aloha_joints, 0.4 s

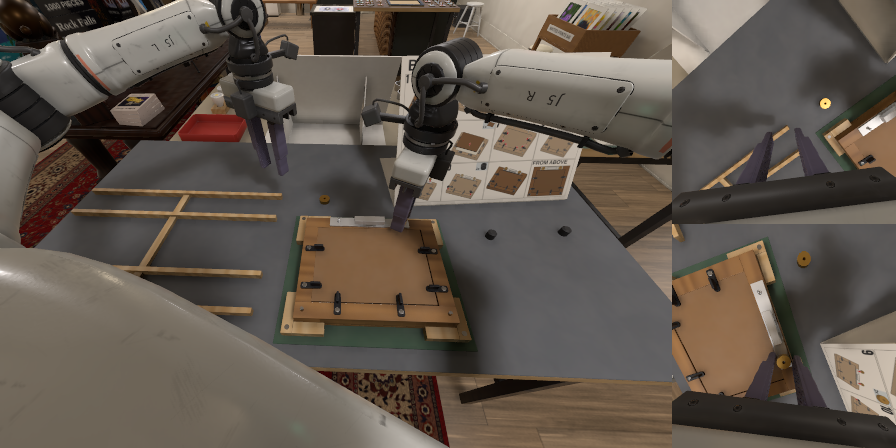R joints 102 -2 -102 67 -74 83 -20, 487 58 54, 0 0 -100, 100 -6 0, 32. L joints 92 59 -80 93 -88 102 28, 479 350 92, -1 0 -100, -10 -99 0, 40. Torso joints 307. Base. Camera 139 34 421, 58 28 -77, 44 -90 0
[1.602, 1.033, -1.394, 1.619, -1.539, 1.777, 0.490, 0.31, 1.786, -0.039, -1.787, 1.174, -1.285, 1.451, -0.343, 0.25, 0.307, 0.000, 0.000, 0.000]

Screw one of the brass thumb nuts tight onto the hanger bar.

[1.603, 1.033, -1.394, 1.619, -1.539, 1.777, 0.490, 0.31, 1.742, -0.030, -1.720, 1.175, -1.353, 1.494, -1.267, 0.25, 0.307, 0.000, 0.000, 0.000]
